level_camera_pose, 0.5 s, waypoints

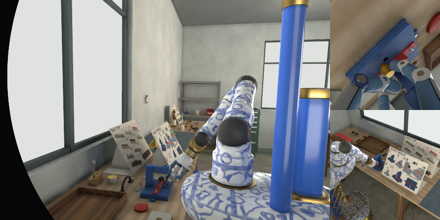R 34 428 978, -60 79 -10, -78 -61 -14, 20, tips 0 17 123, 17 7 149, -16 7 149. Base. Camera 485, 0 9 100, 100 -2 0
R508607495440579490422439486020t500500500i500500500m500500500 B500500500

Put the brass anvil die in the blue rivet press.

R507608494440579490422439486005i493499498m507499498
